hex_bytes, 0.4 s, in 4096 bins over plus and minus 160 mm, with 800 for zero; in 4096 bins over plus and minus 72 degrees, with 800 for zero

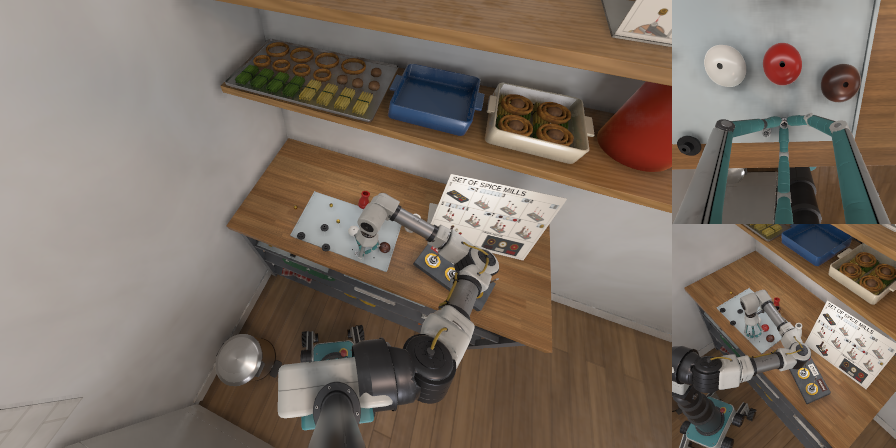R 115 985 403, 0 100 0, 59 0 -81, 8, tips 0 -11 199, 10 6 199, -8 4 199. Base. Camera 1010, 0 87 48, 100 0 0

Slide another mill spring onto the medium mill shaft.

80180771D800800800FFF800800800800800800800800800800800800
